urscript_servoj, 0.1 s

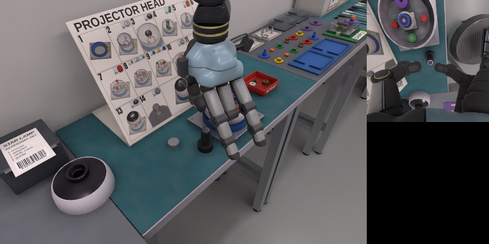R joints 85 63 77 120 -72 67 -130, 542 -280 91, 0 -1 -100, -93 36 0, 30, tips 0 -28 158, 30 124 157, 0 25 160, -30 122 159. Torso joints 479. Camera 313 72 439, 49 -57 -66, -78 -62 -4
servoj([1.4770, 1.0990, 1.3498, 2.0893, -1.2508, 1.1700, -2.2770])
rq_move(205)
set_thumb([0.000, -0.028, 0.158])
set_index([0.030, 0.124, 0.157])
set_middle([0.000, 0.025, 0.160])
set_ring([-0.030, 0.122, 0.159])
set_torso([0.479])

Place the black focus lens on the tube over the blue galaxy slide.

servoj([1.4611, 1.1075, 1.3389, 2.1048, -1.2595, 1.1599, -2.2491])
rq_move(206)
set_thumb([0.000, -0.027, 0.158])
set_index([0.030, 0.124, 0.158])
set_middle([0.000, 0.026, 0.160])
set_ring([-0.030, 0.125, 0.156])
